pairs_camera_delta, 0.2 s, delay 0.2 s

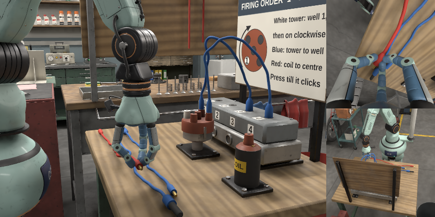R -53 116 698, 1 98 21, 94 -9 34, 10, tips 0 -16 146, 10 8 142, -5 8 142. Base. Camera 326, -1 -98 -21

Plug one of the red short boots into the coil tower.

position x=+1 y=-7 z=-3 rotation rx=+1.6 ry=+0.5 rz=+0.0 grip=-10 thumb thumb_x=+0 thumb_y=+17 thumb_z=-9 index index_x=-9 index_y=-9 index_z=-7 middle middle_x=+7 middle_y=-11 middle_z=-7
